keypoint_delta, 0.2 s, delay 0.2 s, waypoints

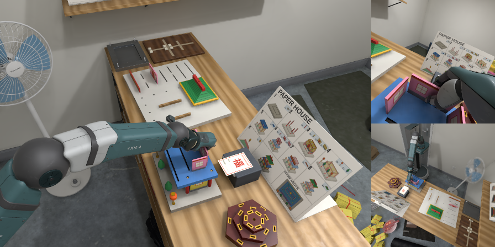R 65 769 625, -9 95 30, 96 0 28, 3, tips 15 38 124, 24 55 125, 7 56 125. Base. Camera 928, 1 72 70, 100 -1 0

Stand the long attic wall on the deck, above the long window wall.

R500509500504499501496499499t500503500i500499499m500499500 B500500501
